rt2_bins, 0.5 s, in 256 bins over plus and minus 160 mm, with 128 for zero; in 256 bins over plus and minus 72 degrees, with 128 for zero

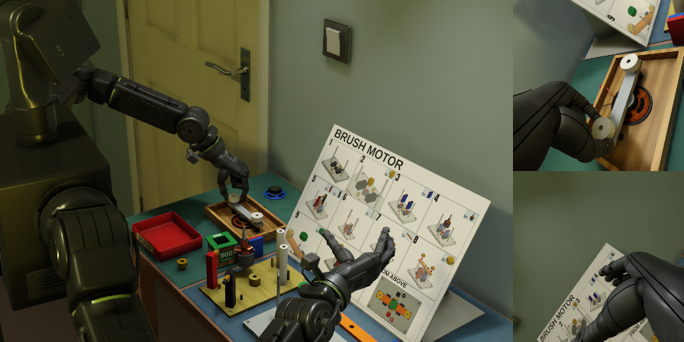R 505 -221 249, 42 89 16, 90 -43 1, 81, tips 13 -10 103, 18 89 104, 3 90 105, -11 90 102, -24 88 86. L 524 308 54, -2 1 -100, -87 50 3, 10, tips 11 -24 104, 12 -56 105, 5 -37 58, -8 -33 52, -17 -33 47. Base. Camera -98 -1059 884, 40 80 -45, 90 -45 0

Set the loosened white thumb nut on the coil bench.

0 128 128 128 128 128 128 0 128 128 128 128 128 128 128 128 128 128 128 128 128 128 128 129 128 128 128 127 223 255 129 128 128 128 128 128 128 128 126 128 128 125 127 127 126 128 128 128
